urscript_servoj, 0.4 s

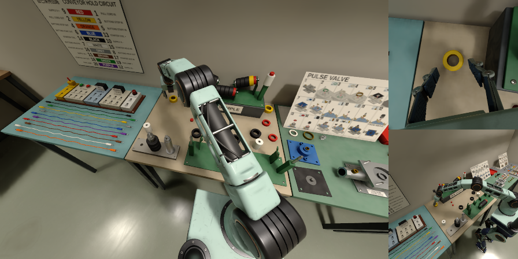R joints -40 62 -5 52 -4 42 18, 668 451 74, 39 15 -91, 38 -92 1, 74. Torso joints 380. Base. Camera -7 151 658, 58 13 -81, 21 -98 0
servoj([-0.6990, 1.0895, -0.0918, 0.9067, -0.0695, 0.7366, 0.3170])
rq_move(119)
set_torso([0.380])
set_base([0.000, 0.000, 0.0000])

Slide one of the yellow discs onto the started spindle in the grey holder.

servoj([-0.6805, 1.1259, -0.0780, 0.8736, -0.0693, 0.7074, 0.2853])
